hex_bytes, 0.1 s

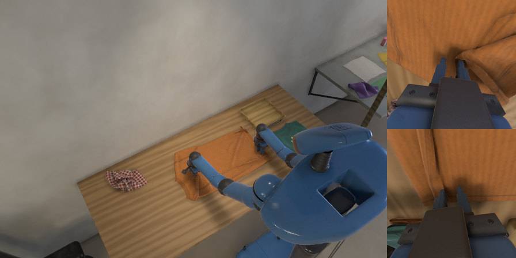R 416 1913 1378, 6 99 -10, -53 12 84, 26. L -65 1906 1206, -9 99 13, 53 16 -83, 27. Base. Camera 2741, -2 77 64, 100 3 0

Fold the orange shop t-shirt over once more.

7F67F97DF7D181E7FEB857F38037D6800800800B7C800800800
